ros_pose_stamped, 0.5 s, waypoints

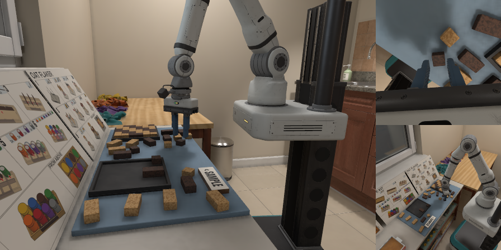R 404 134 57, 0 0 -100, 81 -58 0, 31. Camera 432 945 278, -6 -97 -23, -100 6 1
pose: {position: {x: 0.4044, y: 0.1338, z: 0.0566}, orientation: {x: 0.890, y: 0.456, z: 0.000, w: 0.001}}
gripper: {position: 0.0313}

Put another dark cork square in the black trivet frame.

pose: {position: {x: 0.4045, y: 0.1329, z: 0.0356}, orientation: {x: 0.886, y: 0.464, z: -0.001, w: 0.001}}
